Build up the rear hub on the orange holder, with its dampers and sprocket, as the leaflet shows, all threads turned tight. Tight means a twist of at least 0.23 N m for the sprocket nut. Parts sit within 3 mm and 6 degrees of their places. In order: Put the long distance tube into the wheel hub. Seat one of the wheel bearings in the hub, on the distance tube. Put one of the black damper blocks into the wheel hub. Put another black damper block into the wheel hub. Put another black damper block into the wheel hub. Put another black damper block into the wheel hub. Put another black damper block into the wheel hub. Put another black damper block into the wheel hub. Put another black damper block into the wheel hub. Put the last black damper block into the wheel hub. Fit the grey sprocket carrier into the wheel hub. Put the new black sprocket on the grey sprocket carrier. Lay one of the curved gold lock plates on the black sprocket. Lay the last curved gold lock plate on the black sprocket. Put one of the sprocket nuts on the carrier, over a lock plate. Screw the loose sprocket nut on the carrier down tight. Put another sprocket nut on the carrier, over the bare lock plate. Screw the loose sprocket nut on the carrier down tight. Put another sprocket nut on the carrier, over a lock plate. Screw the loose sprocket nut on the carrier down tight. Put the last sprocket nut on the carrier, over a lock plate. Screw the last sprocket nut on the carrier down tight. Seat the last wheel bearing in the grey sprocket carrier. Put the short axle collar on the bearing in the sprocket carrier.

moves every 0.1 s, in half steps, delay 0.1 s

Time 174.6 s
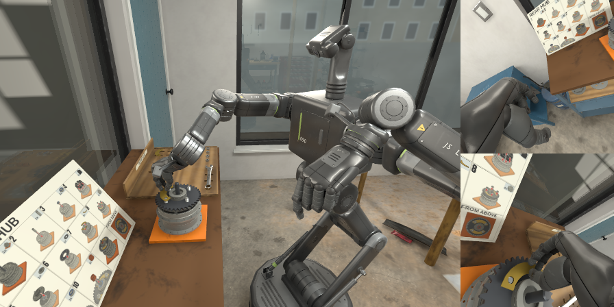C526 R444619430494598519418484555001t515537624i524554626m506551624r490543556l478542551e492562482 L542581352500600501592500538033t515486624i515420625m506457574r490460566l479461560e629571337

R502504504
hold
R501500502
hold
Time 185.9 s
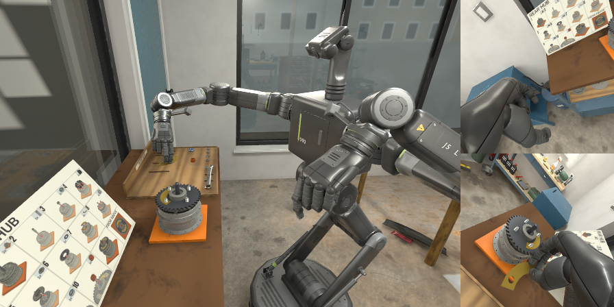C526 R444607455496599484540487409001t514538624i524555626m506551624r490543556l478542551e485565536 L542581352500600501592500538033t515486624i515420625m506457574r490460566l479461560e629571337

R570496404499430498500e484508374
R575500404500438500500e493506380 Le495504498
R575502404500450500500e503500391 L501496502
R565518420500470500500
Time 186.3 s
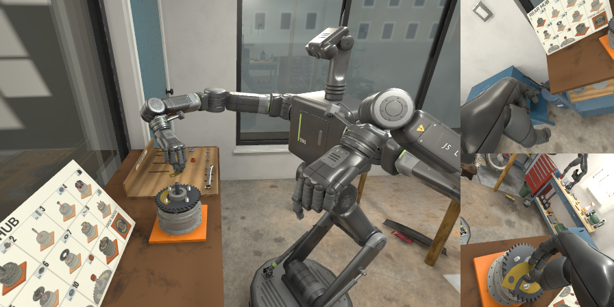C526 R458606435504599483576486437001t514538624i524555626m506551624r490543556l478542551e483565512 L542581352500600501592500538033t515486624i515420625m506457574r490460566l479461560e629571337

R551542441500484500500
R529546468
R511538490
R501520502
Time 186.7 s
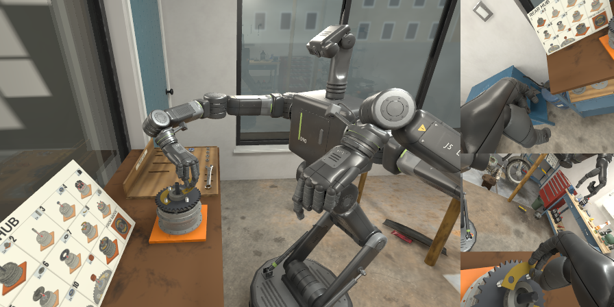C526 R467614424506599484583486445001t514538624i524555626m506551624r490543556l478542551e484570505 L542581352500600501592500538033t515486624i515420625m506457574r490460566l479461560e629571337

hold
hold
hold
hold
